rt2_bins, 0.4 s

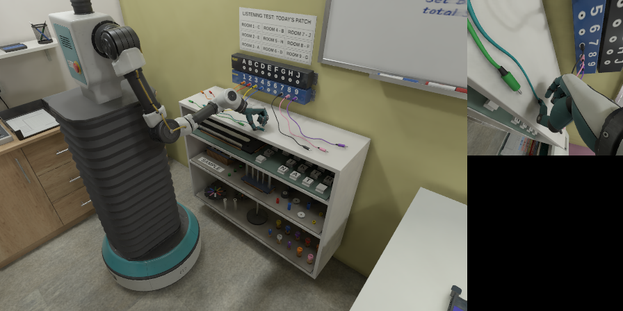R 461 -446 869, 4 -58 -81, 100 -1 6, 8, tips 18 30 106, 18 64 108, 7 43 74, -10 40 66, -22 39 60. Base. Camera -459 -1155 1549, 58 57 -58, 68 -73 -3

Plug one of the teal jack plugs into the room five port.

0 128 128 120 128 128 128 233 128 128 128 128 128 128 128 128 128 128 128 128 128 128 128 128 128 128
